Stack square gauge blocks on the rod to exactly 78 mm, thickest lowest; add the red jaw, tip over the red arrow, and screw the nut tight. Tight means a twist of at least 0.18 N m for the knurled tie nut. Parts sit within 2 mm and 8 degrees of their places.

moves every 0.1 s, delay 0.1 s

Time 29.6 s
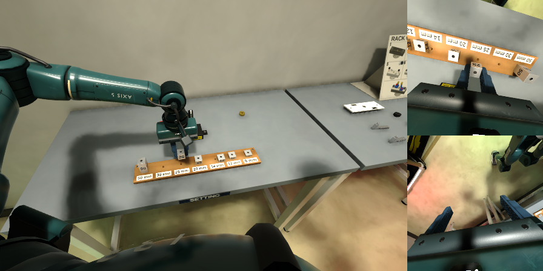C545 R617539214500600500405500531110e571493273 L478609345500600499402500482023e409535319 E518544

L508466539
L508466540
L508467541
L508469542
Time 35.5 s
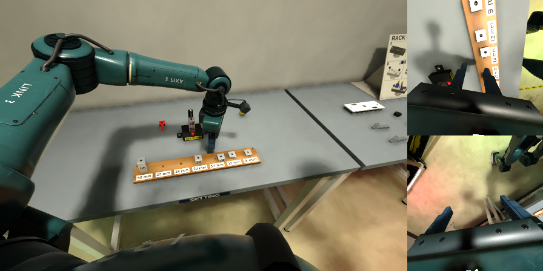C545 R617538214500600500405500531110e571493273 L506610346500600500486500401038e437534326 E518544

L512509487500475499500
L509507490500481500500
L505504495500490500500
hold
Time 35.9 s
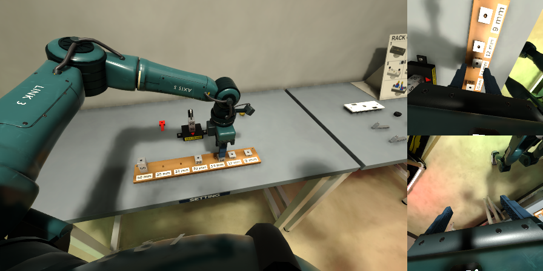C545 R617538214500600500405500531110e571493273 L511613341500600500519500402038e441535326 E518544

L500500500500499500500
hold
hold
hold
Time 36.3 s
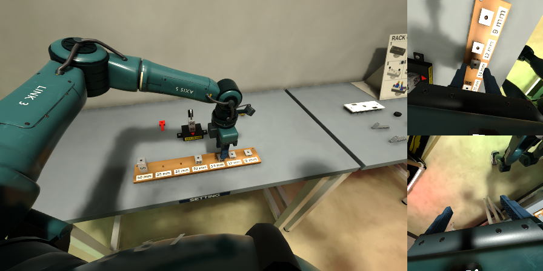C545 R617538214500600500405500531110e571493273 L511614341500600500521500402038e441535326 E518544

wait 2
L500504501500499500500e502499500
L500509501e502501500
L501514500500499500500
L500518500
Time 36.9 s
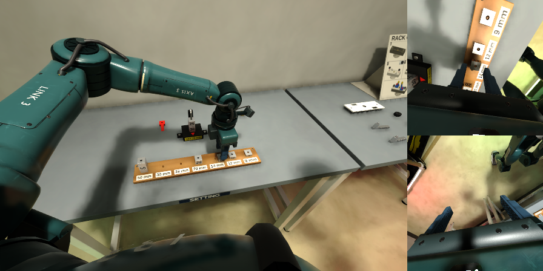C545 R617539214500600500405500531110e571493273 L511617342500600500522500402038e442536326 E518544

L500516500
L500511500
L500505500
L500502500
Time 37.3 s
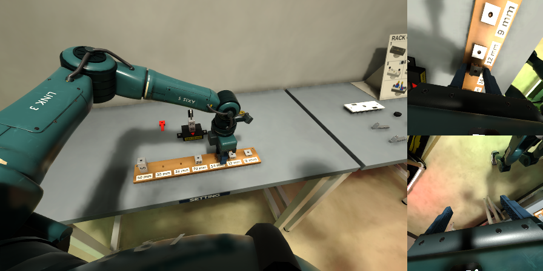C545 R617539214500600500405500531110e571493273 L511622342500600500522500402038e443539327 E518544

hold
L500500500500499500462
hold
hold
hold
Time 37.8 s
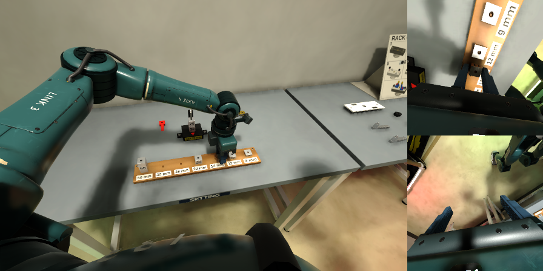C545 R617539214500600500405500531110e571493273 L511622342500600500523500403024e443539327 E518544

hold
hold
L499490501500501500500
L498481503500504500500
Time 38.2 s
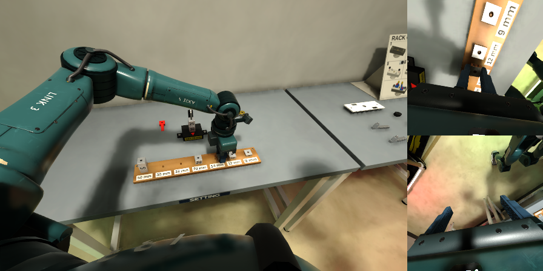C545 R617539214500600500405500531110e571493273 L511621342500600500522500403023e442538326 E518544

L492476511500514500500
L486477518500526500500
L482478522500531500500
L482478523500532500500
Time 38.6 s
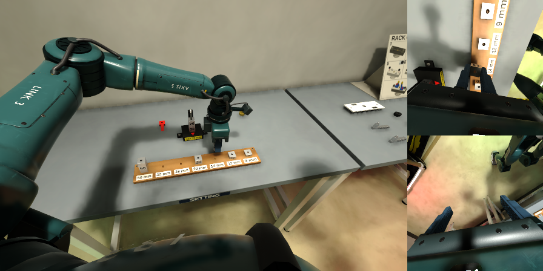C545 R617539214500600500405500531110e571493273 L506611348500600500490500400023e437534326 E518544

L482478524500533500500
L482478523500533501500
L482478523501533501500
L482478524501533500500
